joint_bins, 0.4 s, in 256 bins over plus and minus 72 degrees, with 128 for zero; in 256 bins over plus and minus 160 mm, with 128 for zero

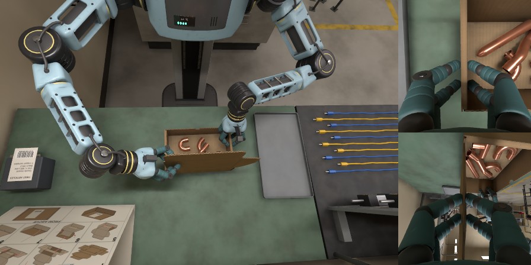R joints 89 38 -98 70 -38 63 7, 567 -84 177, -5 77 -64, -99 -11 -6, 0, tips 19 -8 127, 19 6 129, -19 7 125, -19 -11 127. L joints 55 43 -71 119 -134 90 -20, 461 126 66, 34 0 -94, 1 -100 0, 8, tips 19 11 130, 19 -14 130, -19 -13 131, -19 12 131. Torso joints 720. Base. Camera 667 -48 795, -31 7 -95, 4 100 6

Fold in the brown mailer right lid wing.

128 128 128 128 128 128 128 0 128 127 129 128 128 128 128 128 128 128 128 129 128 128 128 128 128 128 128 160 128 153 128 128 107 128 128 106 129 128 152 128 128 128 128 128
